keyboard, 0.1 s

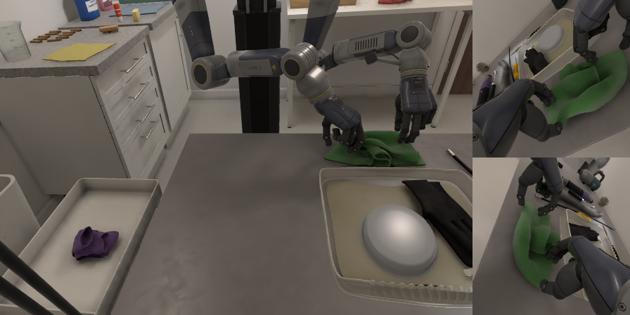R 231 464 650, 0 100 0, 86 0 -51, 40, tips 15 20 124, 24 74 125, 6 74 125, -10 40 66, -22 39 59. L 397 462 682, 0 100 0, 11 0 99, 39, tips 15 -20 124, 24 -74 126, 6 -74 126, -10 -41 66, -21 -39 59. Base. Camera 1267, -5 60 80, 100 8 0

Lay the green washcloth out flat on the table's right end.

R> f7 L> f8
